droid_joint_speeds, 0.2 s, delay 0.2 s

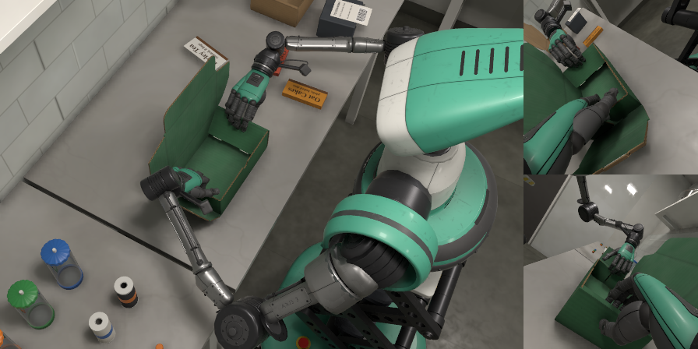R joints 40 49 -47 87 124 -65 -84, 456 -120 66, -1 50 -87, 0 87 50, 23, tips 15 28 125, 21 66 125, 4 66 126, -13 66 122, -28 67 109. L joints 40 38 -35 97 73 -87 -57, 467 158 62, 5 14 -99, 2 99 14, 0, tips 64 -96 80, 23 -80 105, 5 -84 111, -13 -79 106, -32 -69 91. Torso joints 283. Base. Camera 70 706 1321, 19 -48 -85, -89 -46 6

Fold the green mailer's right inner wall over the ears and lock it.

[0.17, -0.03, -0.19, 0.10, -0.41, 0.00, 0.36, 0.75, 0.000, -0.008, -0.004, 0.001, 0.009, -0.002, 0.000, 0.012, -0.003, 0.000, 0.010, 0.000, 0.000, 0.005, 0.000, 0.00, 0.00, 0.00, 0.01, 0.00, 0.00, 0.00, 1.00, 0.000, 0.000, 0.000, 0.000, 0.000, 0.000, -0.005, -0.003, 0.000, 0.000, 0.000, 0.000, 0.000, 0.000, 0.000, 0.000, 0.000, 0.000, 0.00]
